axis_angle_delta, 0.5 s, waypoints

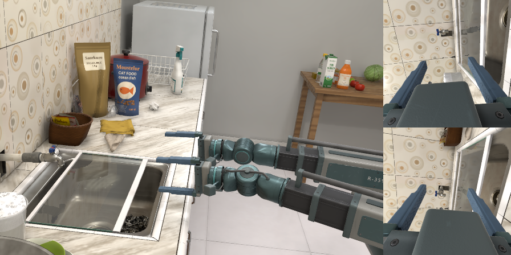R 753 -290 917, 97 -18 -14, -14 0 -99, 80. L 752 -93 918, 98 -17 -13, -14 0 -99, 80. Camera 650 937 1453, 3 -94 -35, -99 -6 9

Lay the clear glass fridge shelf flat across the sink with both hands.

right position: 0.0 -0.2 0.0; rotation: -0.48 0.88 0.01 0.2
left position: 0.1 0.1 0.0; rotation: 0.02 -0.70 0.71 0.1
